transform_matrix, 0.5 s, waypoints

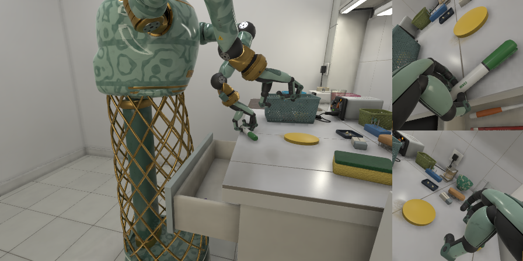R 417 -120 870, 21 27 -94, 96 12 25, 32, tips 13 9 91, 13 70 91, 5 36 62. L 322 17 747, 1 -11 -99, -92 -38 4, 4, tips 15 -26 90, 15 -49 90, 6 -37 59. Camera 359 -691 957, -28 92 -28, 96 29 -1
right matrix: -0.181 0.960 0.213 0.417 0.955 0.119 0.273 -0.120 0.237 0.253 -0.938 0.870; gripper: 0.032; thumb: 0.013 0.009 0.091; index: 0.013 0.070 0.091; middle: 0.005 0.036 0.062
left matrix: 0.383 -0.924 0.007 0.322 -0.918 -0.382 -0.107 0.017 0.102 0.035 -0.994 0.747; gripper: 0.004; thumb: 0.015 -0.026 0.090; index: 0.015 -0.049 0.090; middle: 0.006 -0.037 0.059

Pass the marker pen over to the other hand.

right matrix: -0.178 0.959 0.219 0.417 0.959 0.120 0.256 -0.119 0.219 0.256 -0.941 0.870; thumb: 0.012 0.009 0.091; middle: 0.005 0.036 0.061
left matrix: 0.382 -0.924 0.005 0.336 -0.918 -0.380 -0.111 0.021 0.104 0.038 -0.994 0.777; gripper: 0.000; thumb: 0.017 -0.043 0.081; index: 0.019 -0.033 0.082; middle: 0.006 -0.037 0.054
